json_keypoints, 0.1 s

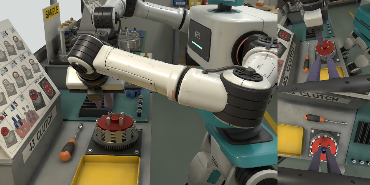R 433 27 143, -1 -1 -100, -20 -98 1, 19. L 451 158 196, -15 -69 -71, -98 20 0, 20. Base. Camera 484 970 549, -14 -92 -37, -99 15 0
{"right": {"points": [434.3, 27.7, 262.9, 436.6, 45.9, 142.7, 428.9, 8.1, 143.1]}, "left": {"points": [468.7, 240.2, 281.3, 431.8, 161.6, 196.2, 470.8, 153.4, 196.1]}, "base": [0.0, 0.0, 0.000]}

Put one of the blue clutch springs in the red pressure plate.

{"right": {"points": [437.5, 41.8, 250.1, 440.3, 58.0, 130.1, 433.8, 26.0, 130.1]}, "left": {"points": [468.6, 240.3, 281.1, 431.7, 161.5, 196.1, 470.7, 153.4, 196.0]}}
